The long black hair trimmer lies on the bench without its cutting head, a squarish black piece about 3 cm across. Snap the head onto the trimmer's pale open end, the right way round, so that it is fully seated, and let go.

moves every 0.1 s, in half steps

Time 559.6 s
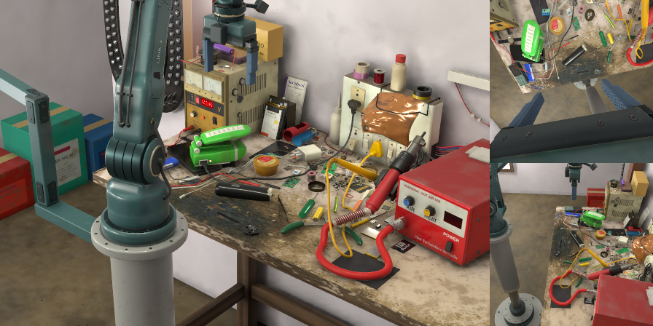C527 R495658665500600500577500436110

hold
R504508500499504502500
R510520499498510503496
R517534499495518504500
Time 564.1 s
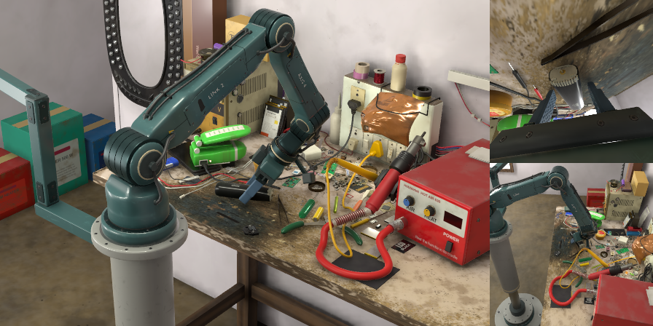C527 R505731668444582514477500403056

R500500500500500500460
R500500500500500500463
hold
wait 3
R503488499499502494500
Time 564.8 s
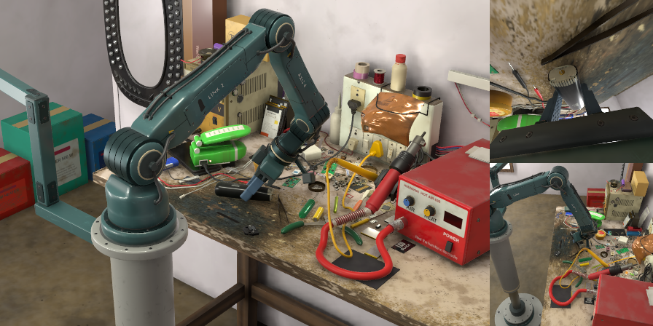C527 R505731668444582514477500403036

R503474499497502489500
R506464501494504480500
R509462501492506471500
R510464499489508465500
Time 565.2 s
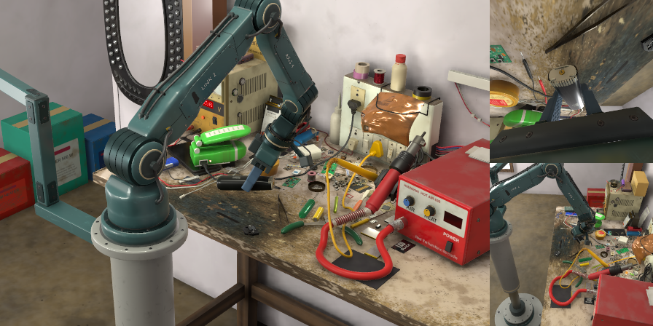C527 R506724668458590512473500404036

R510468499490508463500
R510474499487508464500
R513476498487508464500
R513478498487510464500
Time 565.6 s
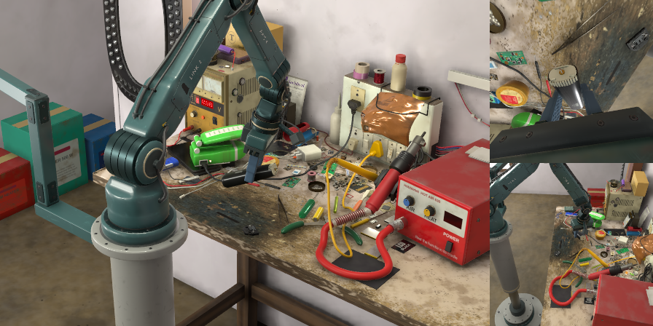C527 R508720667480598506469500405036

R511480497487510464500
R511482497487508464500
R511482497486508466500
R511482497486508466500
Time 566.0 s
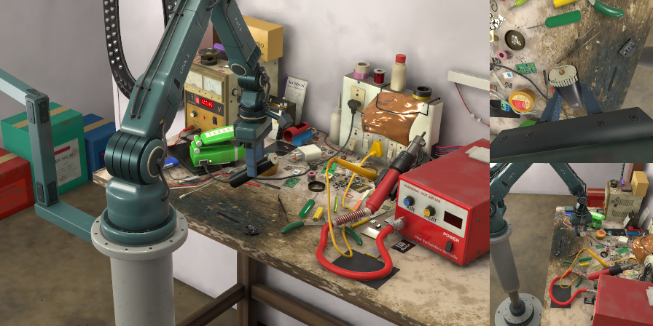C527 R511716667507600497462500408036

R511484497484508464500
R509486496484508464500
R509486496484508464500
R509488496483508466500
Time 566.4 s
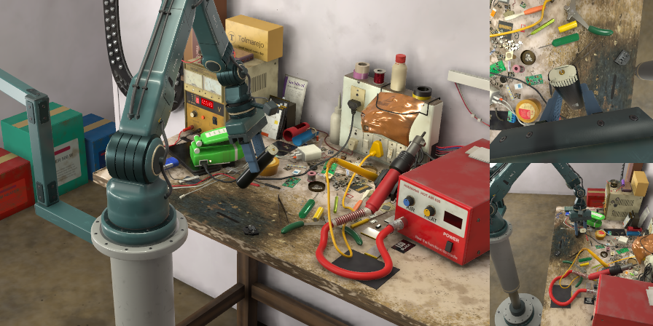C527 R513713666531594486457500410036

R511488497483508466500
R509490496482510465500
R509492496482508465500
R508496495481508467500
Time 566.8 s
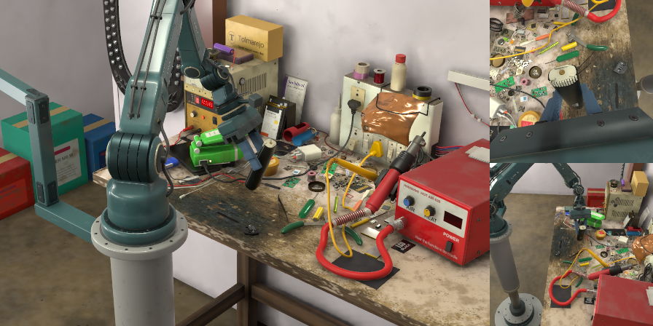C527 R515711665551582472452500412036

R507496497482508468500
R505500496483508471500
R505504496484506473500
R505508496486506477500
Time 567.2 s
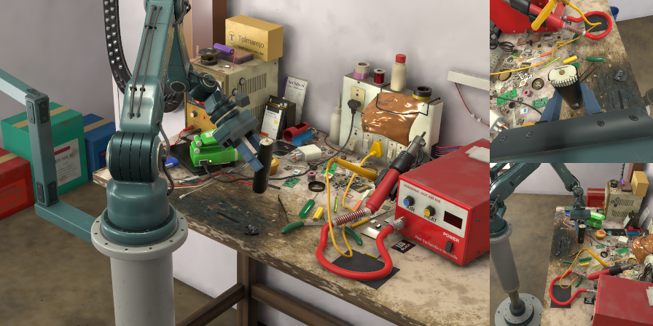C527 R516711664564566461447500415036

R504508498488506481500
R503512499491504485500
R503516499492502490500
R500518500
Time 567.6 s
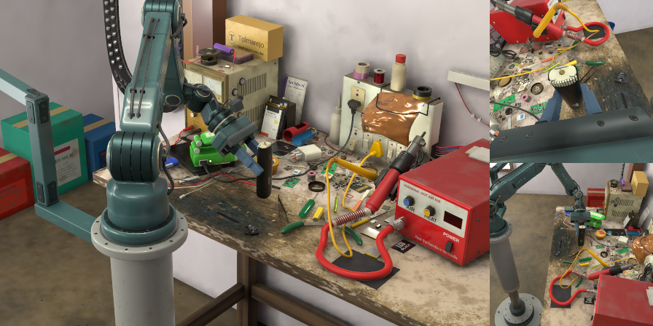C527 R516714664568557455445500416036

R500518500
hold
hold
hold
R500502500501500498525
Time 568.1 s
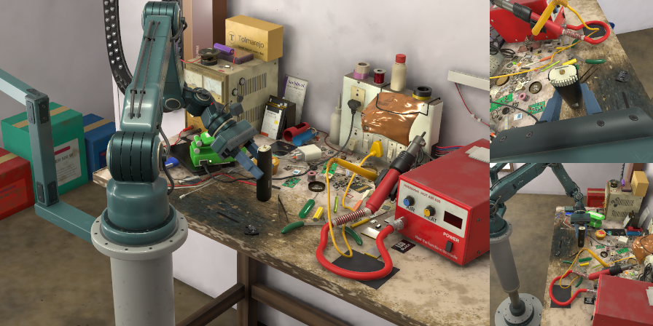C527 R516716664568557455445500416036

hold
R500502500500500500500
hold
hold
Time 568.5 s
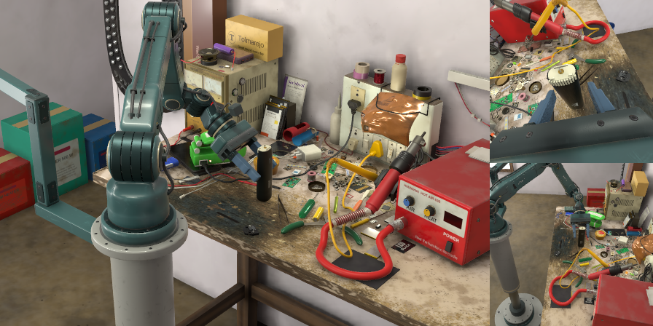C527 R516716664569557455445500416061

hold
R491496504
R475492513502498501500
R461488518505492508500
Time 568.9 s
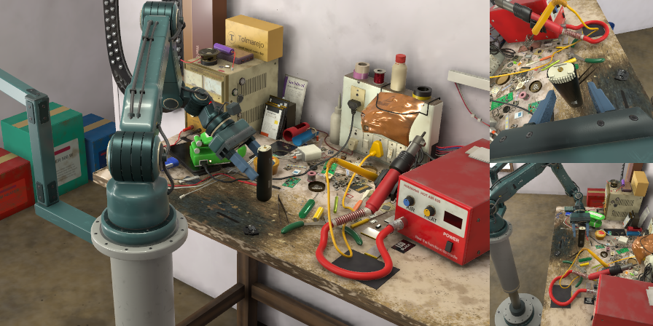C527 R514715665569558456445500416061

R454486514509484515500
R458488500512476522500
R467492485512474526500
R480498471511474528497
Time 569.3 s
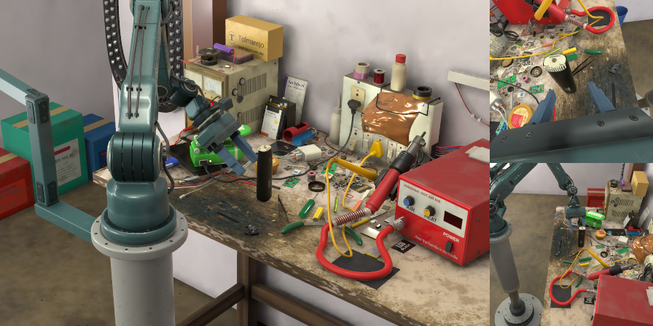C527 R506713666566569470458500409061

R487500464511472528497
R493504458510472530500
R496504453509472531500
R500506451507474530500
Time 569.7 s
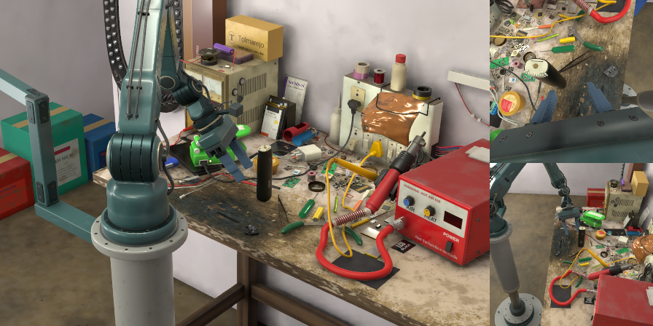C527 R504714658554583487477500403058

R501506449505474529500
R504508448504472531500
R505510447503472530500
R508512446503472530497
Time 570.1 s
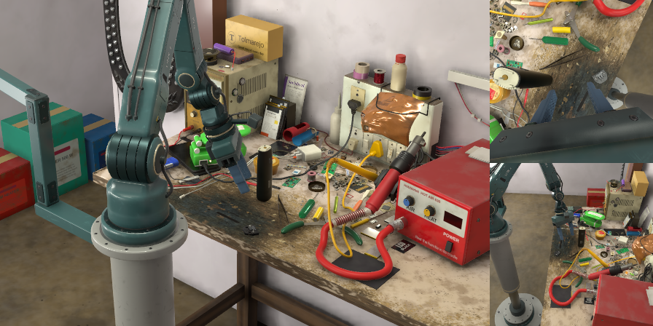C527 R505715647537593498496500400058

R509512444500474531497
R509514447497474531500
R506516448496472530500
R506518452496472530500
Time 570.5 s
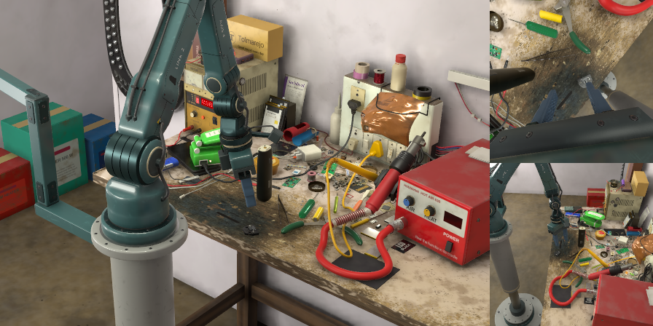C527 R507718636517599503515500401055

R506518459496476526500
R506518471495480520500
R501516484496486514500
R500510493496492510500
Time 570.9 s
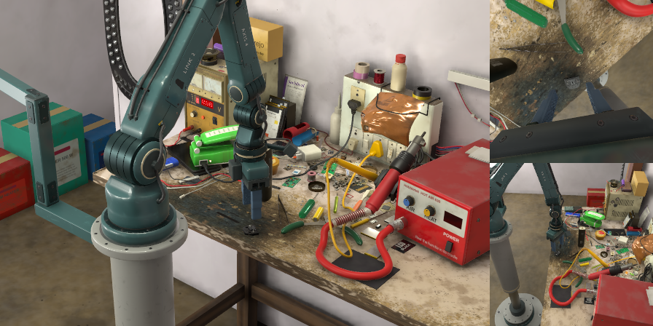C527 R508721630502600501529500404055

hold
R500502500
hold
hold
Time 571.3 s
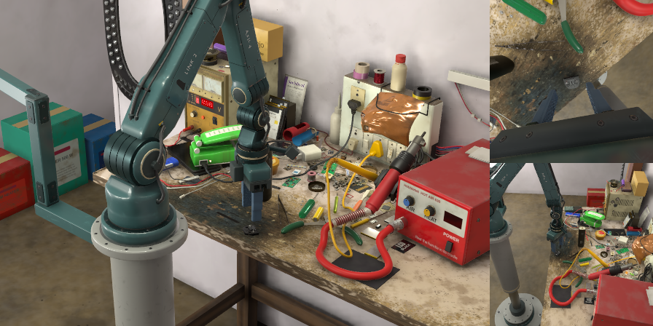C527 R507722630500600500530500405055

hold
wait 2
R501516498
R501532498
R500540500
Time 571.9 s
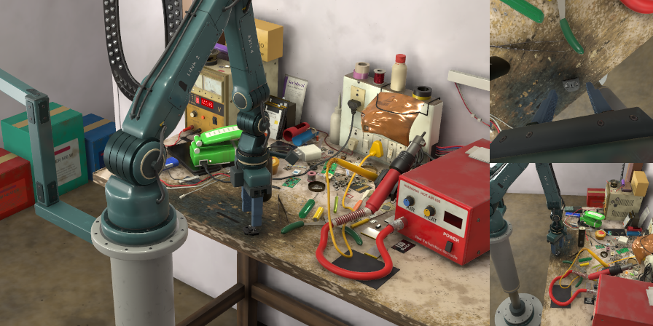C527 R508726630500600500530500405055

R500536500
R500530500
R500524500
R500518500
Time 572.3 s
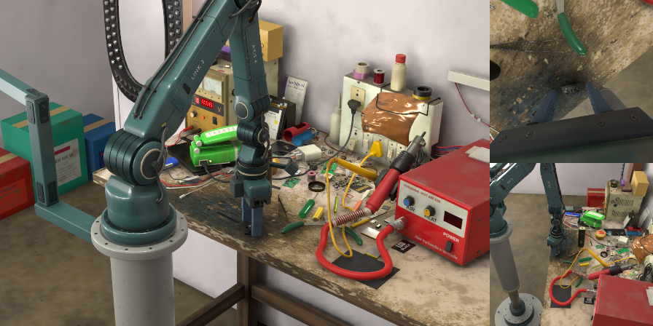C527 R508732630500600500530500405055

R498514499
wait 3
R500500500500500500460
R500500500500500500460
R500500500500500500460
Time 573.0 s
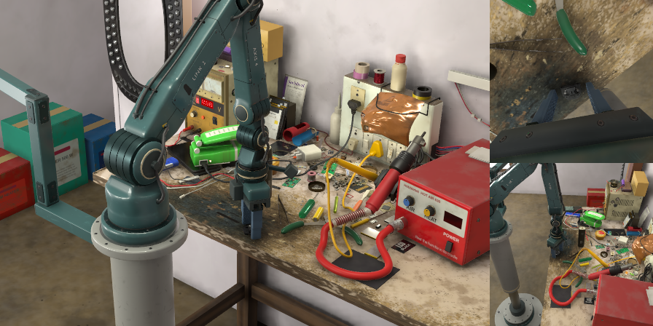C527 R507733630500600500530500405055

hold
hold
R500500500500500500463
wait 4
R502482501500494500500
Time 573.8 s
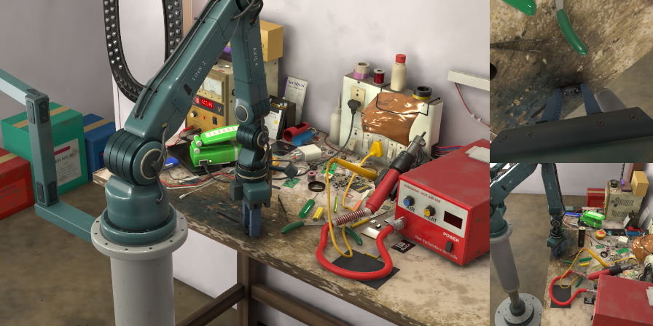C527 R507733630500600500530500405036

R501464503500488500500
R500450504500476500500
R500446507500466500500
R501448510500460500500
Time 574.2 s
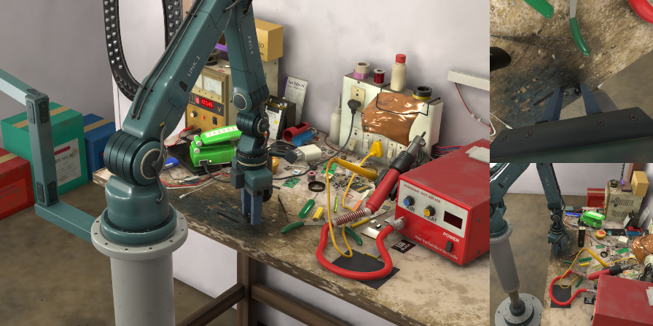C527 R507725631500600500544500410036

R503452511500460500500
R502458513500460500500
R502460513500458500500
R502462513500458500500
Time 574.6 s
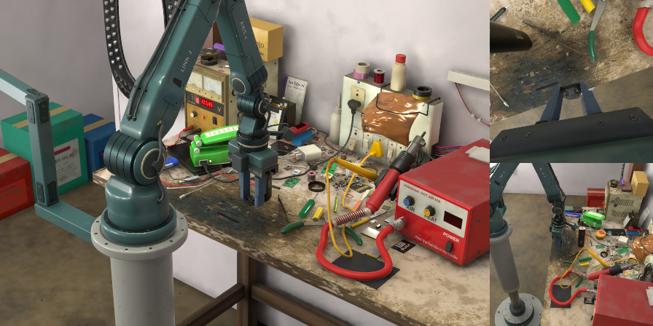C527 R508715633500600500567500426036

R502466513500460500500
R501466514500460500500
R499468516500460500500
R501470517500458500500
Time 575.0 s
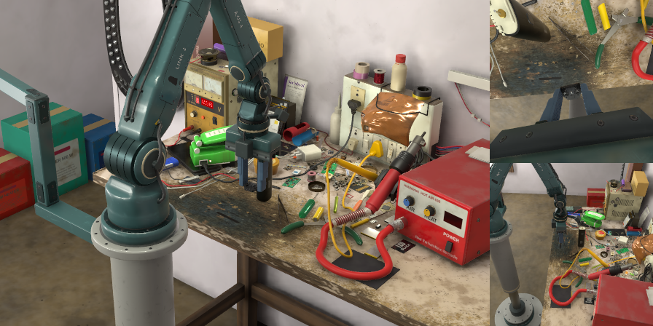C527 R508708636500600500586500448036

R501472517500458500500
R503474518500460500500
R503474518500460500500
R502474520500460500500
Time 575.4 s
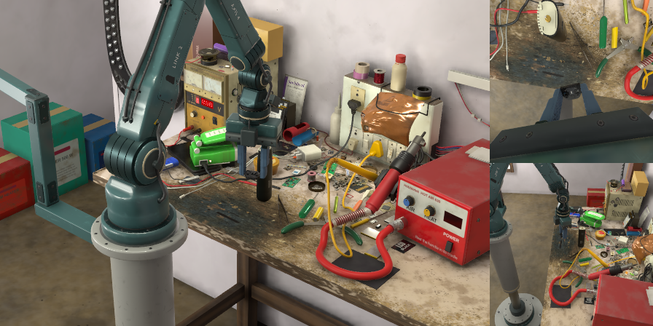C527 R508703639500600500597500475036

R502476520500460500500
R502478520500460500500
R504478521500458500500
R502478523500458500500
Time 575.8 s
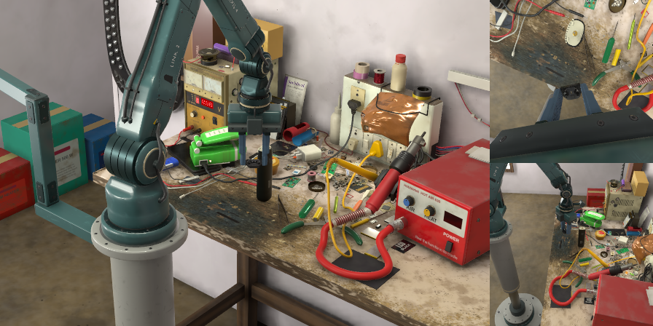C527 R509698643500600500600500503036

R501480524500460500500
R501482524500460500500
R502482527500460500500
R504484528500460500500
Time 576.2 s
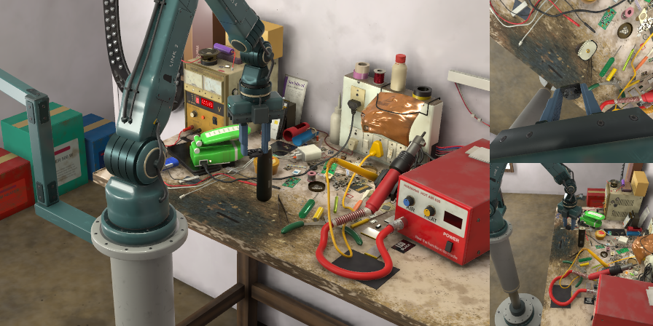C527 R509694648500600500595500531036

R503486530500460500500
R504488531500458500500
R503490533500458500500
R504492535500460500500
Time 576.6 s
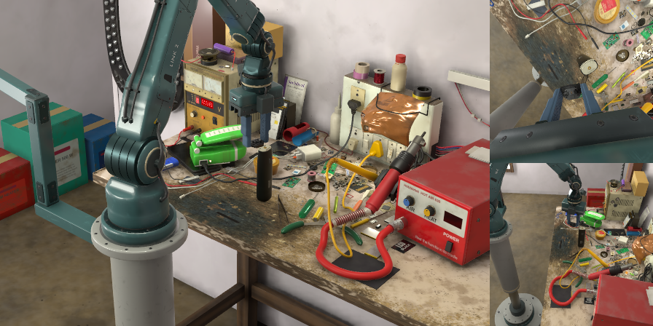C527 R510692655500600500582500557036

R502494539501462498500
R504496540501464498500
R503500537500468500500
R504502535500474500500
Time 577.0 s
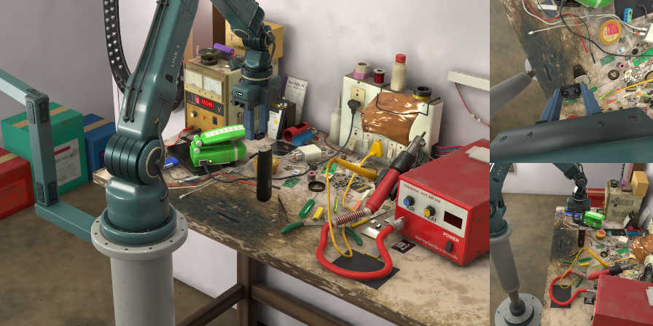C527 R510691662500600500565500576036

R502504532500478500500
R503504525500484500500
R503504518500490500500
R501502510
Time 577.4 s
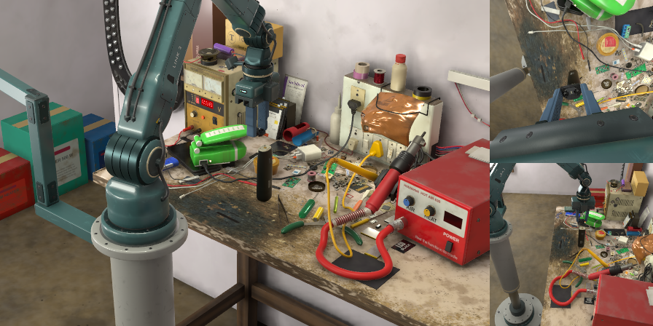C527 R511692668500600500556500583036

hold
hold
hold
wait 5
R511506493
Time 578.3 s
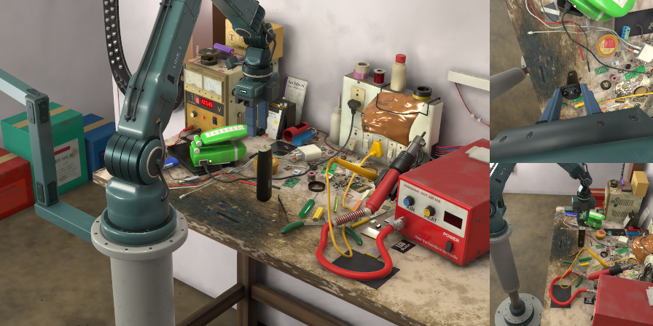C527 R511692668500600500555500583036

R523514486
R524526484
R516530489
R509528494500502500500
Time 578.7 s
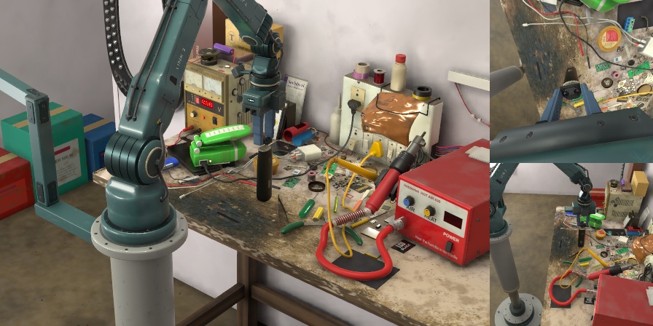C527 R515697666500600500555500583036

R504520498
R500514500
R500510500
R500508500
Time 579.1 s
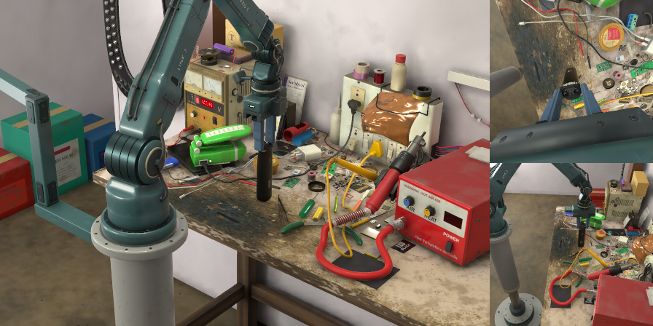C527 R515699665500600500556500583036

R500508500
hold
R500506500
R500508500
hold
R498504499
R498500499
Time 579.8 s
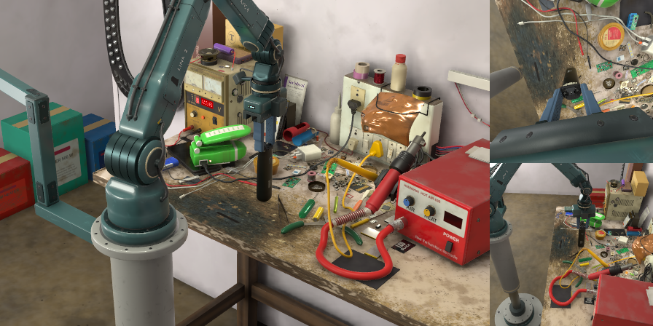C527 R515700665500600500556500583036

R500496500
R500492500
hold
hold
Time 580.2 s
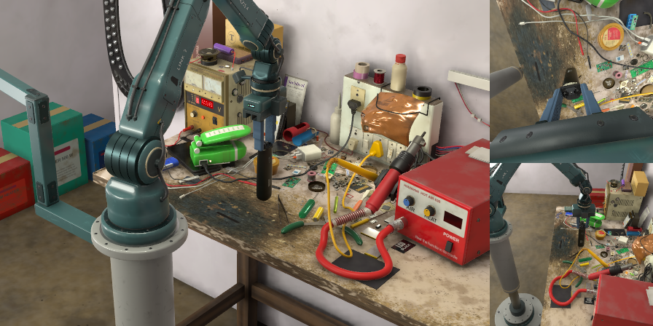C527 R515699665500600500556500583036

hold
R500502500
R500506500
R500506500
R500504500500500500526
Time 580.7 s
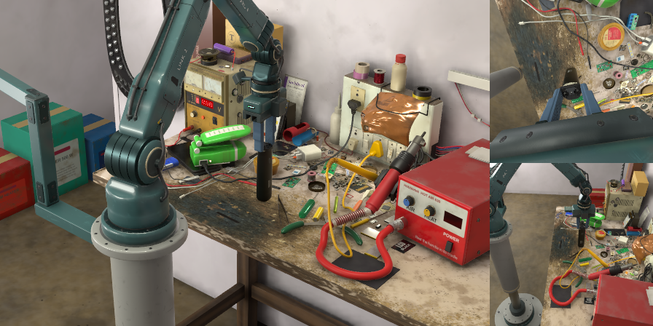C527 R515700665500600500556500583036

hold
hold
hold
hold
hold
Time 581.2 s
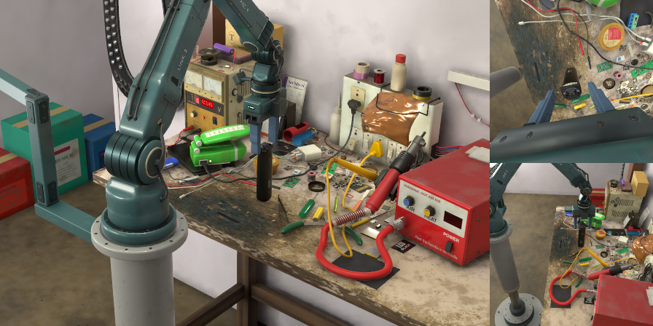C527 R515700665500600500556500583062

hold
R500506500496500495500
R500512500491500488500
R499518502485498479500
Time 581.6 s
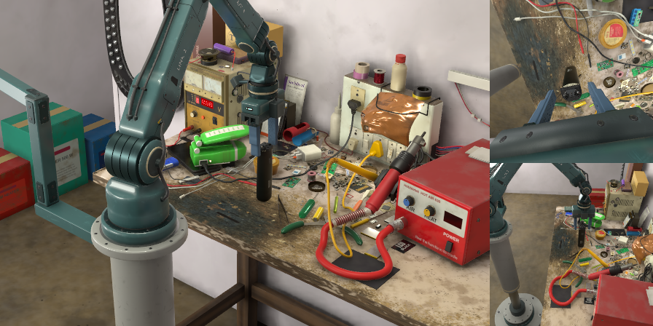C527 R515702665506600496556500583062

R500520500480500471500
R502520501478500467500
R502520501479500466500
R500520500478500467500
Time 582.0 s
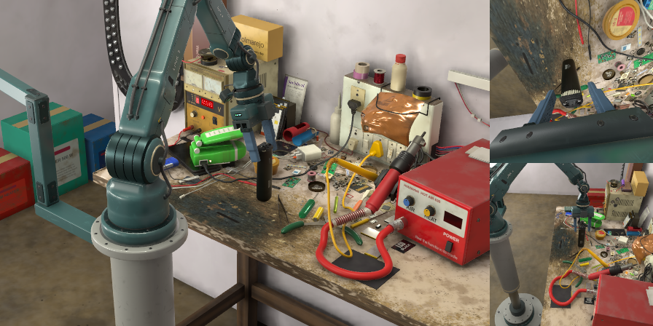C527 R515706665527595482556500583062

R501520498478500467500
R501520498476500466500
R501520498476500466500
R501520498476500466500
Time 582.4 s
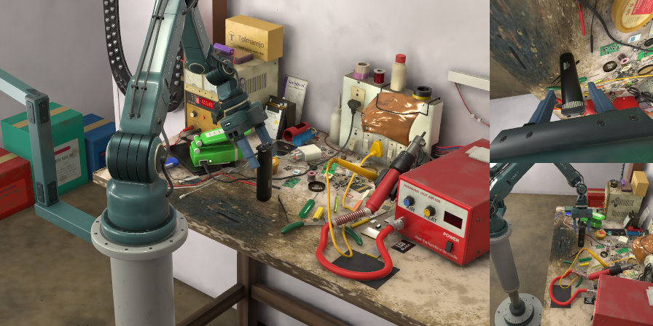C527 R515710665547582467556501583062

R503520499478500467500
R503518499481500470500
R501518498482500472500
R501516498484498476500
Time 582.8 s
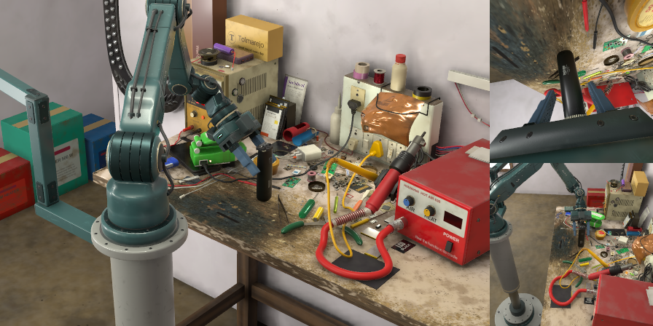C527 R516713665563565457556500583062

R504516498487500483500
R504512498491500488500
R504510498495500492500
hold
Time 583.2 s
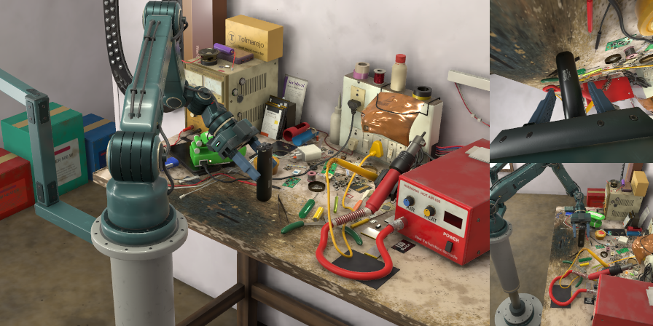C527 R517716664568558455556500583062

R500502500498500499500
hold
R500500500500500500460
R500500500501500498460
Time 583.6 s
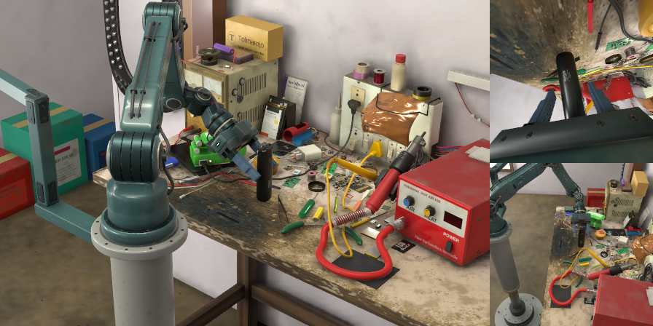C527 R517716664568558454556500583062

R500500500500500500460
hold
R500500500500500500460
R500500500500500500490
R500500500500500500490
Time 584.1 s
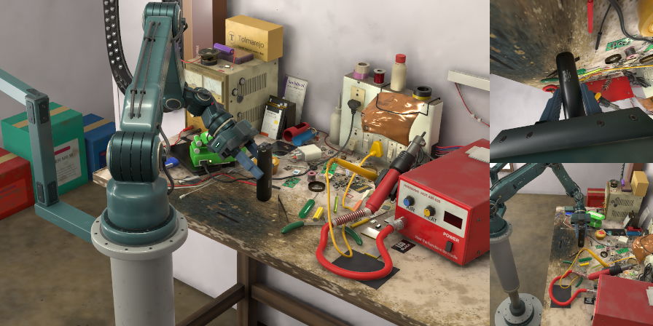C527 R516716664568557454556500583036

R500500500500500500490
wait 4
R500488500502498504500
R499478502506498509500
R496474502513496517500
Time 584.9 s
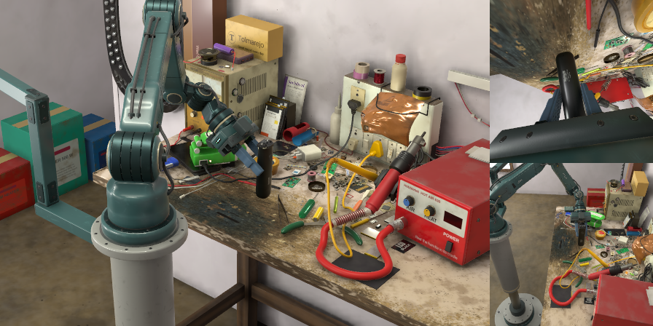C527 R516713665566561457555500584036

R492480505516494527500
R491486504519492530500
R491494504521492531500
R491500504519490533500
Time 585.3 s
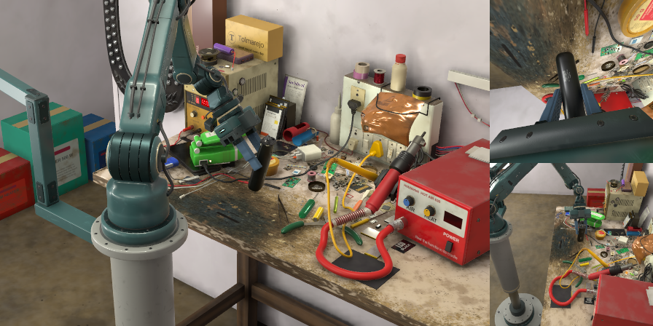C527 R514711665553579469550500587036

R490502505519490533500
R488504504518492532500
R488506504517492534500
R488510504517492534500
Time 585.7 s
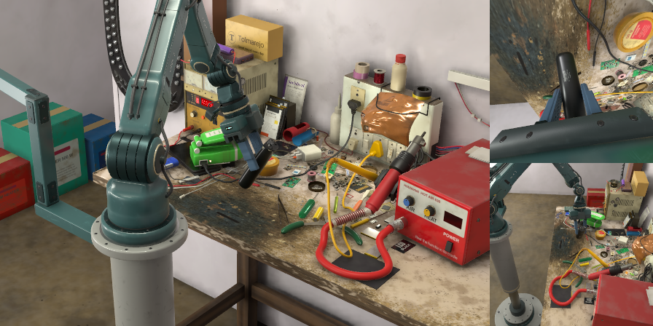C527 R512712666535592482544500590036

R488512504518492535500
R488512504517492534500
R489512503516490536500
R488514504516490536500
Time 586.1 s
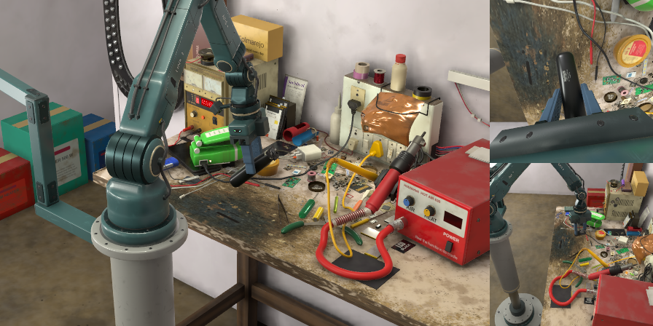C527 R510715667512599495539500592036

R488516504516492536500
R486516503514492534500
R487516502514492534500
R487518502514492534500
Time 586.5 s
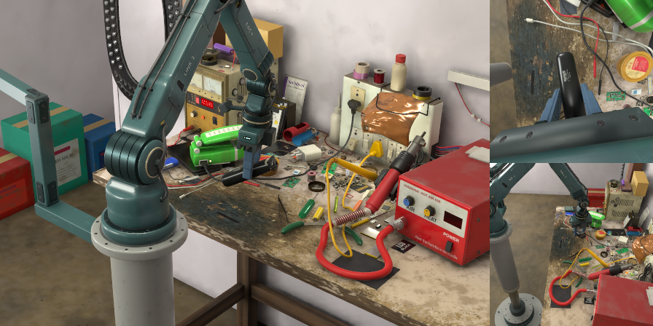C527 R507718668488599505533500594036

R487520502513490536500
R487520502511490535500
R487520502511492535500
R488522500511494532500
